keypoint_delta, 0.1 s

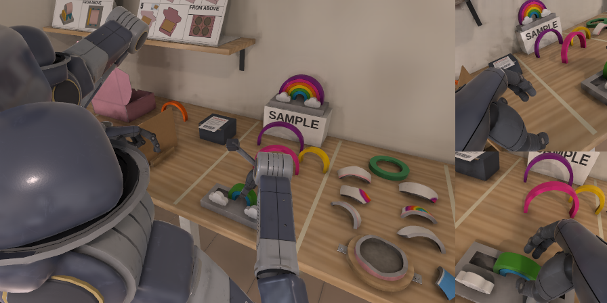R 53 502 579, -39 90 22, 50 1 86, 38, tips 15 19 124, 24 72 126, 6 72 125, -10 42 58, -22 41 52. L -243 446 660, 48 88 -4, -62 30 -73, 57, tips 15 -11 124, 24 -83 126, 7 -83 125, -10 -40 66, -21 -39 59. Base. Camera 576, 0 55 84, 100 1 0

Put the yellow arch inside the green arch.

R503493498490500483511500518t500490500i500511500m500511501r500500504l500500503 L535500506499501496506496500t500500500i500500500m500500500l500500500 B500500500
